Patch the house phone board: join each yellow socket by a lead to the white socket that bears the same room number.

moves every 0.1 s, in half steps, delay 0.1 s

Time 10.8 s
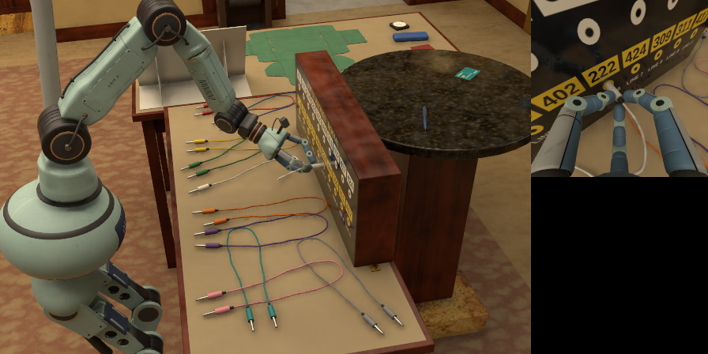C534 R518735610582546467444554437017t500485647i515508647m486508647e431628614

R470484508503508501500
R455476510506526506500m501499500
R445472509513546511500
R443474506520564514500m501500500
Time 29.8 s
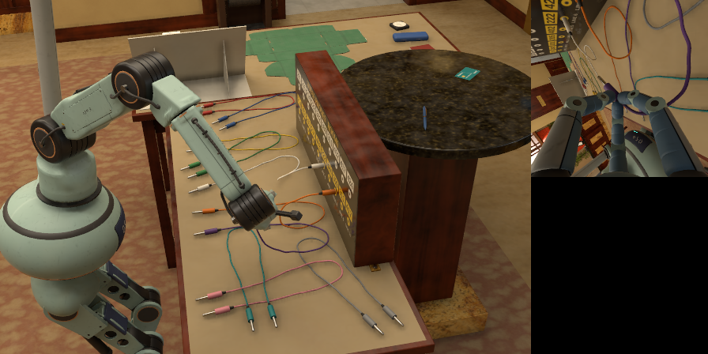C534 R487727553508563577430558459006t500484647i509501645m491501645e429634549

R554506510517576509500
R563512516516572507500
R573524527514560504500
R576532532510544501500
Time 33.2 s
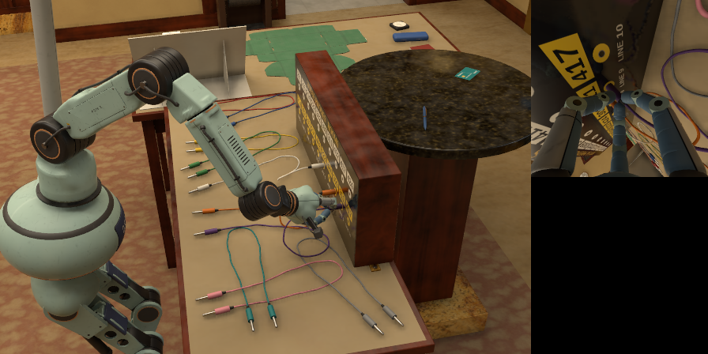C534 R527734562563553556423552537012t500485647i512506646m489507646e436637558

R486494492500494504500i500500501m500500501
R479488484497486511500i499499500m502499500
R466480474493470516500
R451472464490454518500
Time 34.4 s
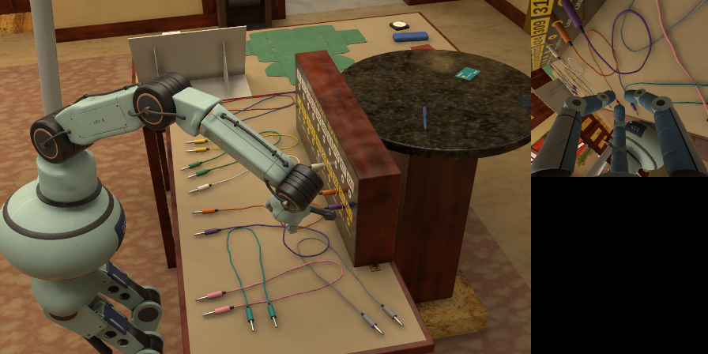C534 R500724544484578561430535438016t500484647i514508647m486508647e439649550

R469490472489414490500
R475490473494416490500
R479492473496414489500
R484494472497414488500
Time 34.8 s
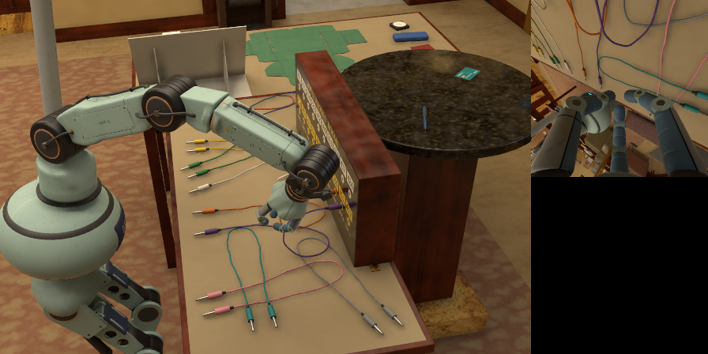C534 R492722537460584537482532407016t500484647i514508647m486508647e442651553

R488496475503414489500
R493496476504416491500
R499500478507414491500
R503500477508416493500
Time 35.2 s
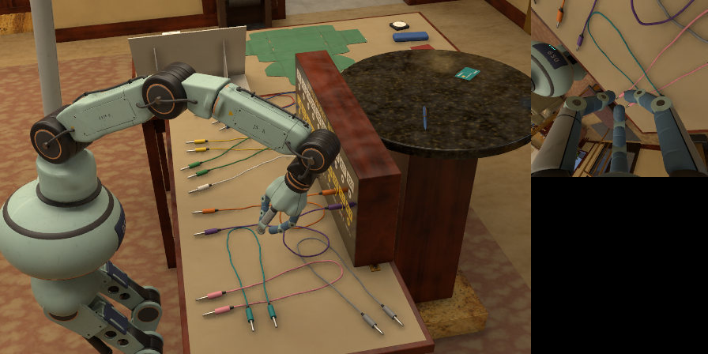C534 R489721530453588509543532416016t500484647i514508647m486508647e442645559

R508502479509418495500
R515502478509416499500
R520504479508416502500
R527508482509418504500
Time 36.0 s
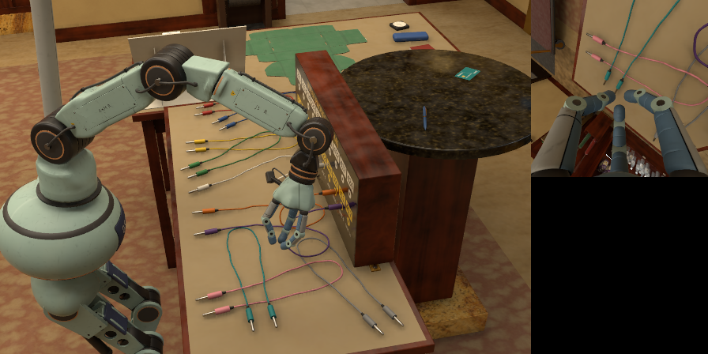C534 R498723520468590469591538517016t500484647i514508647m486508647e441639567

R551514484499420510500
R554516485497422511500
R557518487496422509500
R559520486492424507500
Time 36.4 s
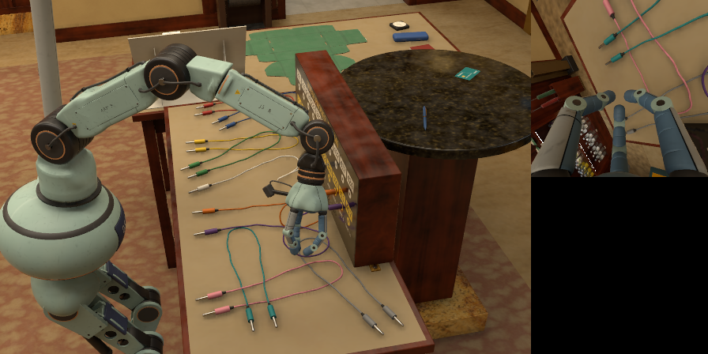C534 R509727516484588455563544564016t500484647i514508647m486508647e442640569

R564522486491426505500
R566526487490424503500
R568526486489426502500
R572528484488426500500
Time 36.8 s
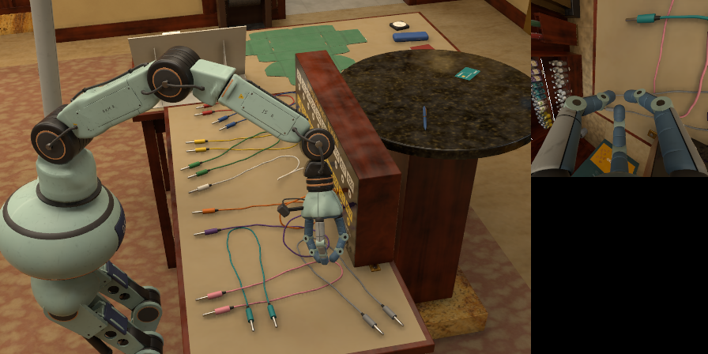C534 R524731513508585448517551584016t500484647i514508647m486508647e443642569

R574534484487428498500
R576538483489430497500
R575542482490436494500
R570544480491446493500
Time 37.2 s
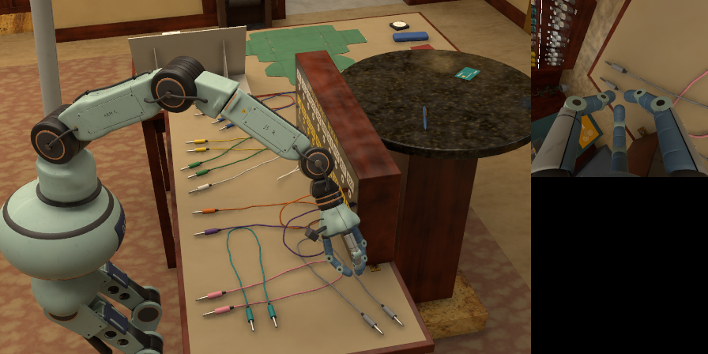C534 R540738510535581452472557577016t500484647i514508647m486508647e445648566

R554544482494462494500
R536536486497476495500
R517526490498488497500
R508516493
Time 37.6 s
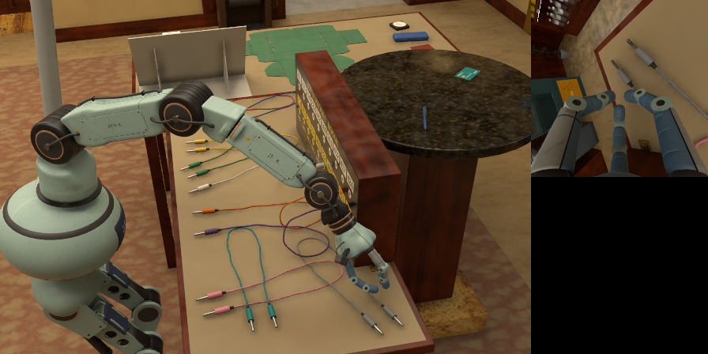C534 R553747507550577462453562563016t500484647i514508647m486508647e449660560

hold
hold
hold
hold
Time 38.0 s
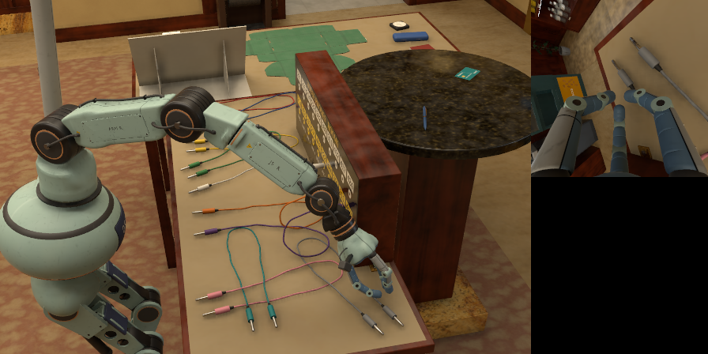C534 R554749506552577462452563562016t500484647i514508647m486508647e449662559

hold
R505504481t500495500i503502500m496502500
R509510464
R509526460503500501500m497502500
R508538470t500499500
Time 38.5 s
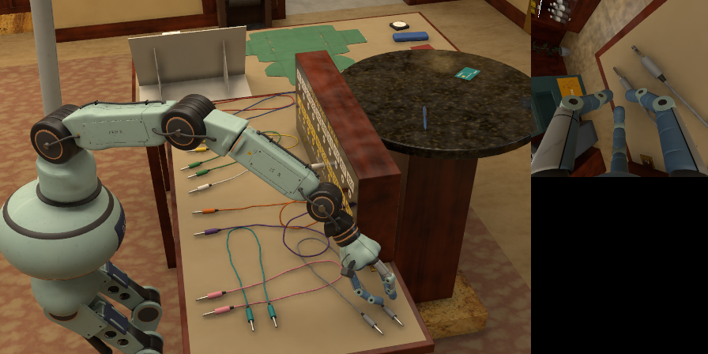C534 R555751501551577462452562562023t500480647i516510647m483509647e450666557

R504534484
R502520496
R500508500
hold
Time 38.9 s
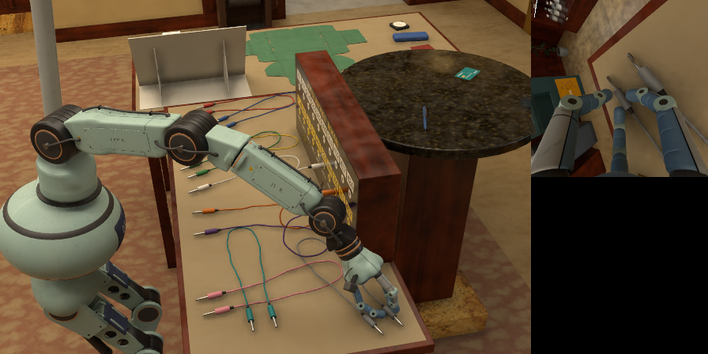C534 R556756498551577463452562562024t500480647i517509647m483510647e450674554

hold
R500502500i501502500
Ri502502500
hold
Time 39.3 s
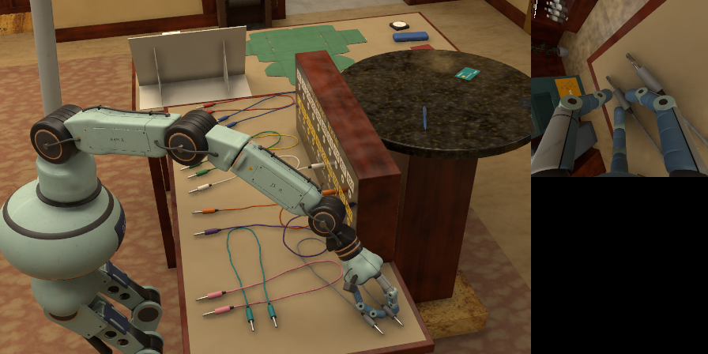C534 R556757498551577463452562562023t500480647i516508646m483510647e450674554

Ri502503501
Ri500501501m510494500
Ri490495501m519489492
Ri481490492
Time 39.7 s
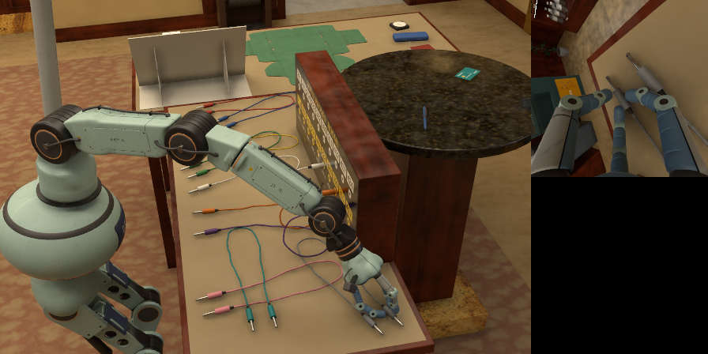C534 R556757498551577463452562562020t500480647i516508646m487507647e450674554

Rm516492489
Rm522492484
Ri486497493m524494483
Ri486499494m524496484
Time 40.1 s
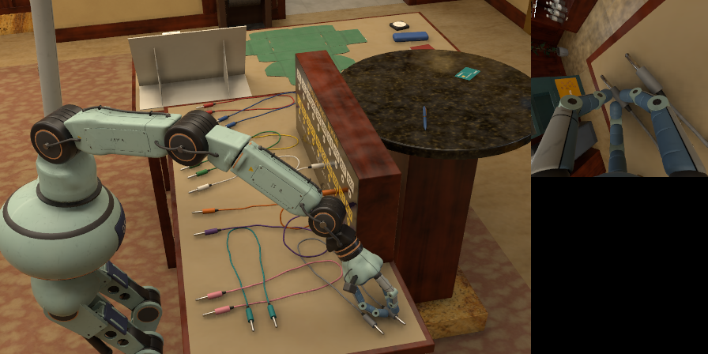C534 R556757498551577463452562562012t500480647i513501645m491498644e450674554

Rm523497485
Ri484500493
Rm522498486
hold
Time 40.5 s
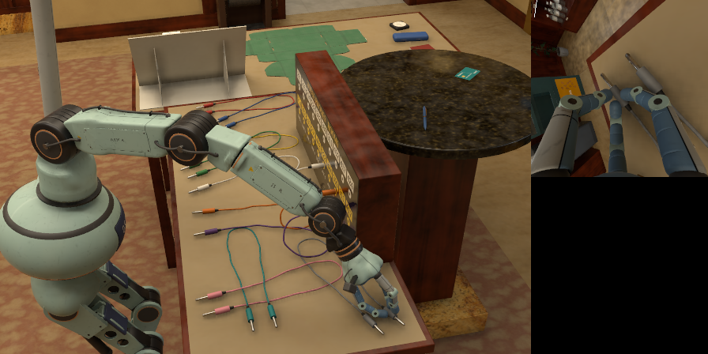C534 R556757498551577463452562562013t500480647i515502646m493497643e450674554

hold
hold
hold
R490496499
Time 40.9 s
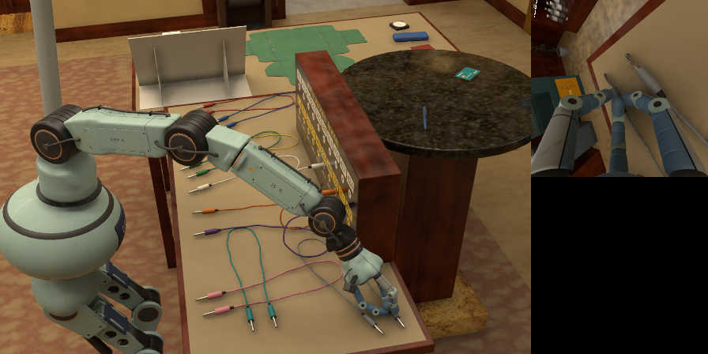C534 R556757498551577463452562562009t500480647i505506643m508494633e450674554

R476492495
R455484494500502500500
R438480492
R425474491500504500500
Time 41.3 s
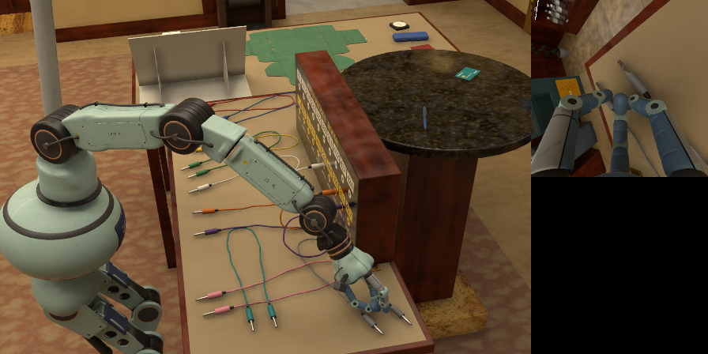C534 R549754497551577463453562563011t500480647i501504641m514494629e449666554

R418472490500506500500
R416472496501510502500
R414474499501514502500
R423480508501518502500
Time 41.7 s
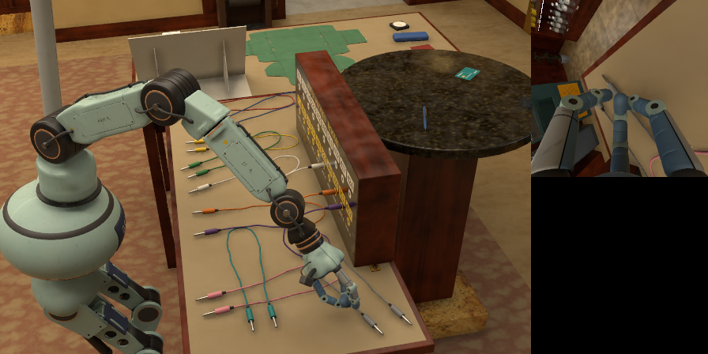C534 R531748495549577460456562565011t500480647i501504641m514494628e442648555

R435486515501522502500
R448502521499528503500
R467528526498532501500
R483546526500528500500
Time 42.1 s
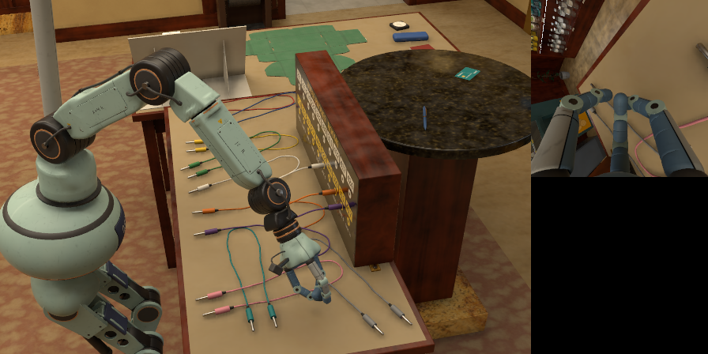C534 R518747499541577452468562572011t500480647i501504641m514494628e437638559

R494548517500518500500
R500534507500508500500
R501522502
R500510500
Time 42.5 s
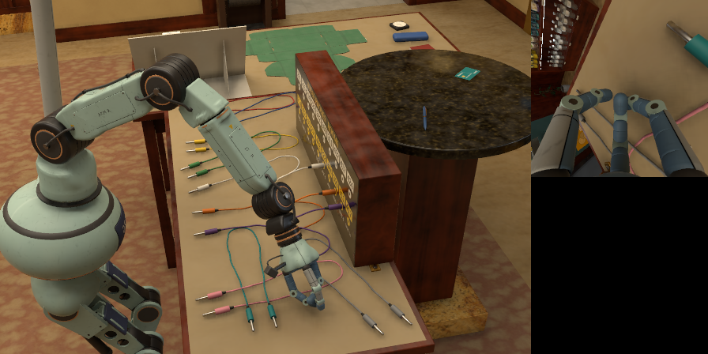C534 R516755502536577447476562575011t500480647i501504641m514494628e441642561

R500504500
hold
hold
Rt500506499i510503505m489507510
Ri512504505m472514518
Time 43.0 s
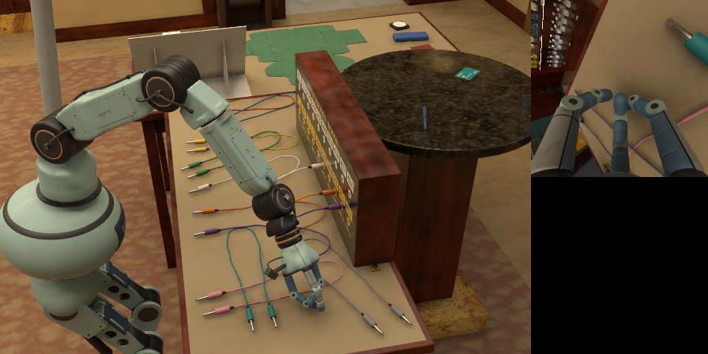C534 R516756502536577447476562575010t500480647i501504641m514494629e441643561

hold
Ri505500501
hold
Rt500499501
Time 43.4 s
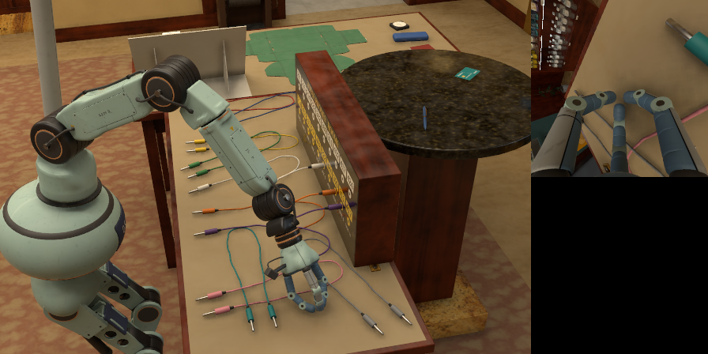C534 R516756502536577447476562575013t500486646i513508646m488507646e441643561

hold
R500498500
R500496500
R501488506498504501500
R503480512498508504500
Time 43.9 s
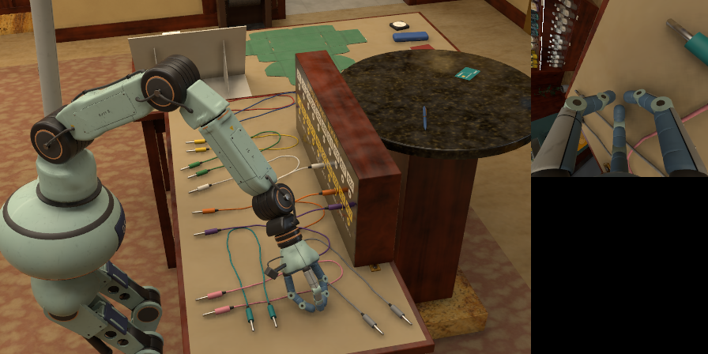C534 R516756502536577447476562575015t500485647i513508646m486508646e441643561

R507478531493516509500
R509482551490524511500
R510488557489526513500
R508494549491524512500
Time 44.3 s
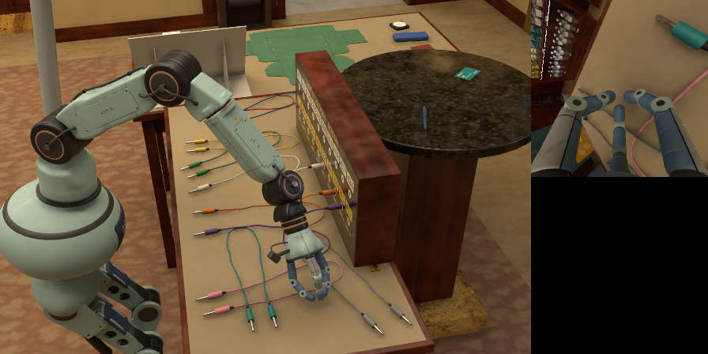C534 R517752508525576440482564574015t500485647i513508646m486508646e443643567

R504500535493518509500
R504500519496510505500
hold
R501500502
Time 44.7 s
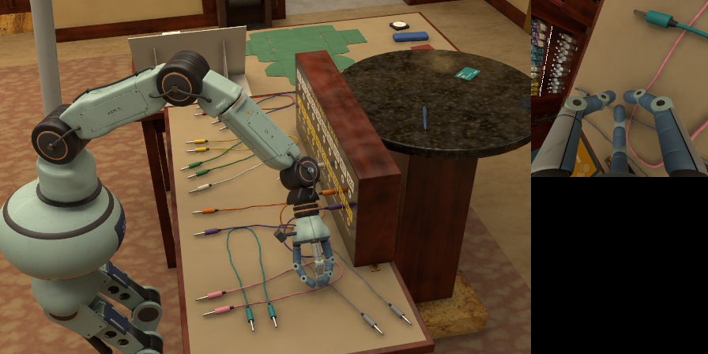C534 R518751515512574434487567573015t500485647i513508646m486508646e447647573

hold
hold
hold
R494484494502498499500
R487466486503494498500
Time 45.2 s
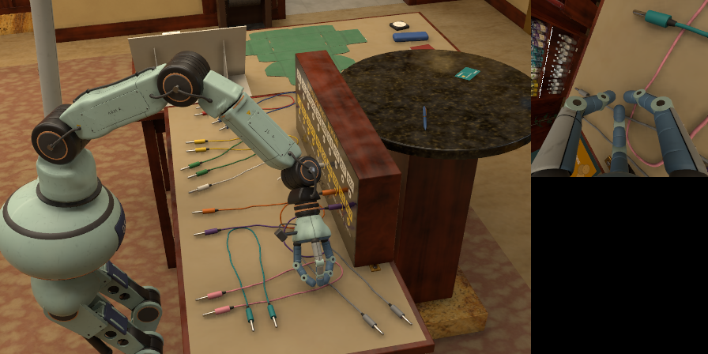C534 R518751516512574434487567573015t500485647i513508646m486508646e447647574

R486446471505480493500
R494436457506468490500
R540452458510462489500
R590480464510464489500
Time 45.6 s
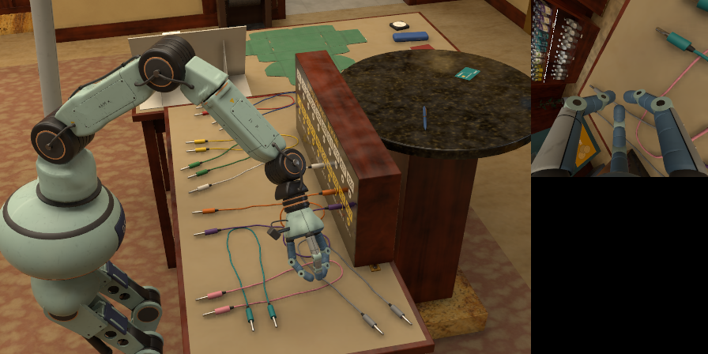C534 R517739509527576440478565573015t500485647i513508646m486508646e439636570

R612516469508472493500
R603538474504480495500
R571548479502488496500
R539546484502494496500
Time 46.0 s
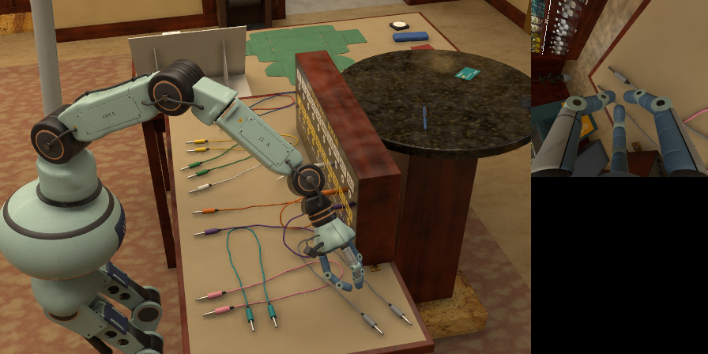C534 R539743503540577451467562571015t500485647i513508646m486508646e444647563

R520534491501496497500
R509518495
R503508498
hold
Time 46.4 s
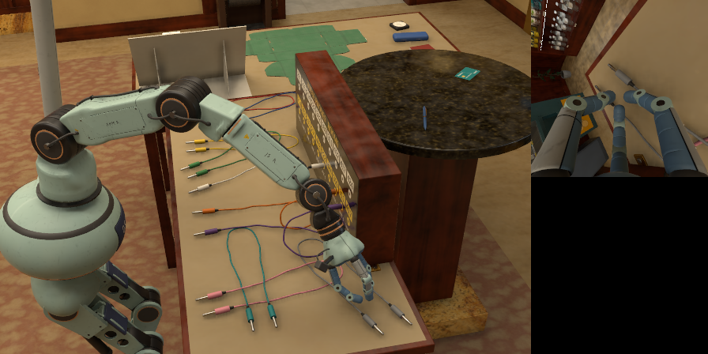C534 R543749501542577452466562571015t500485647i513508646m486508646e447656560

hold
hold
hold
R502500487t500495500i504502500m496503500
R504502475
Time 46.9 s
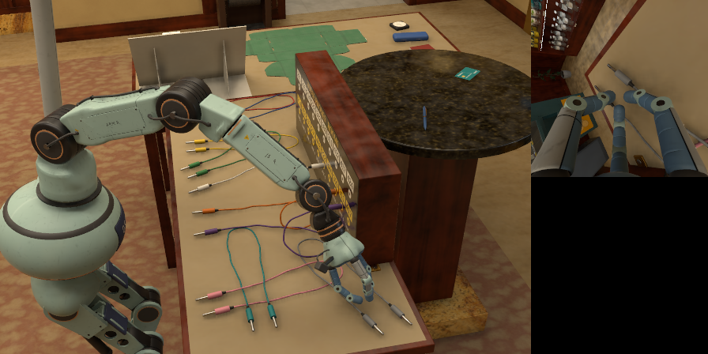C534 R543749501542577452466562571015t500485647i513508646m486508646e447656560

R506510462m497502500
R506518459
R504528467500502500500
R502532483
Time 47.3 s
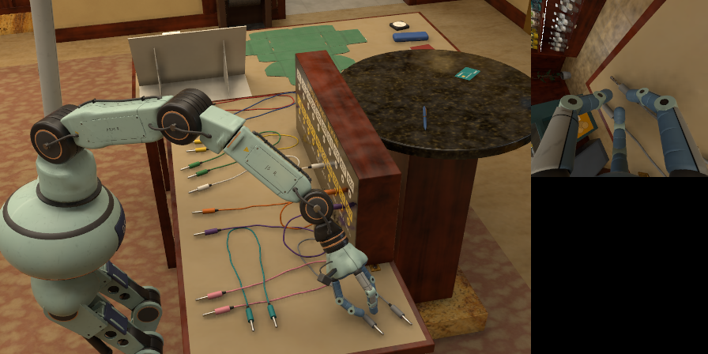C534 R544752493542577452467562571024t500480647i517510646m483510646e448662556

R500526493
R501514497
hold
hold
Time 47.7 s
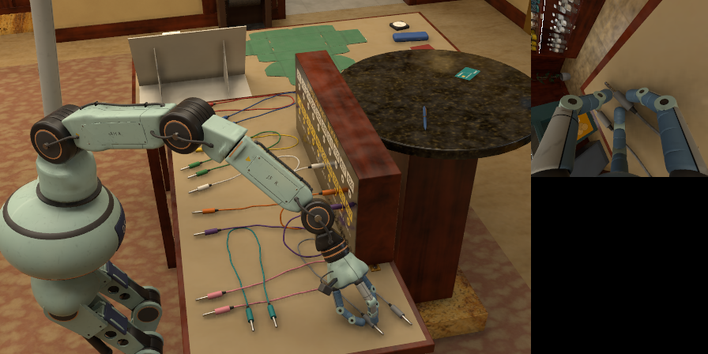C534 R544756492542577452467562571024t500480647i517509646m483510646e449666555

Ri501501501
hold
Ri500501501m509495500
Ri492496500m519489492
Ri481489492
Rm515491490
Rm522492485
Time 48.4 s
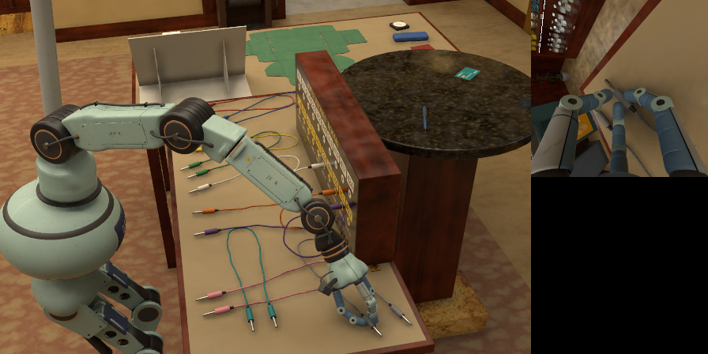C534 R544757492542577452467562571014t500480647i514506647m491502644e449667555

Ri486497493m525494484
Rm524496485
Ri484499493m522499486
Ri482496492m520501488
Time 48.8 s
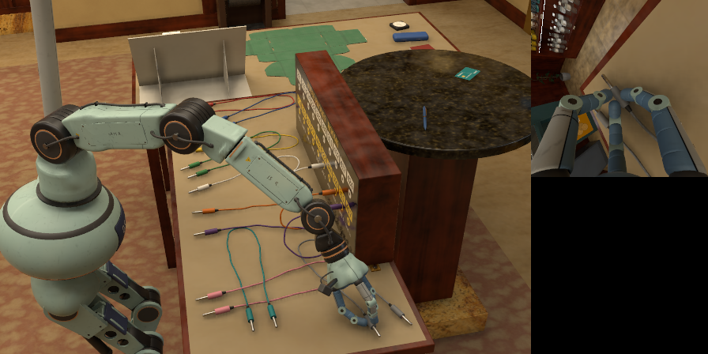C534 R544757492542577452467562571013t500480647i515503646m493495642e449667555

Ri486493492m515499489
hold
hold
hold
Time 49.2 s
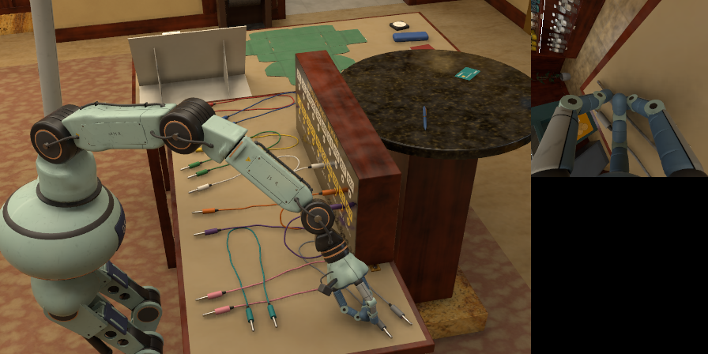C534 R544757492542577452467562571009t500480647i501502641m514492628e449667555

Rt500504500i513506506m472516520
hold
hold
R500498500
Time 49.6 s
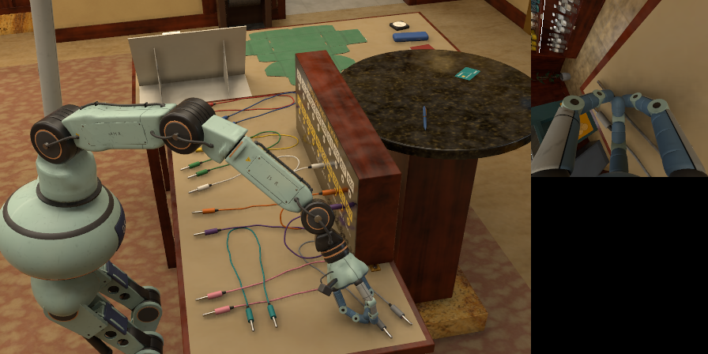C534 R544757492542577452467562571005t500483647i509508646m498499641e449667555

R501490502m495504502
R499482503
R498474513
R496468528
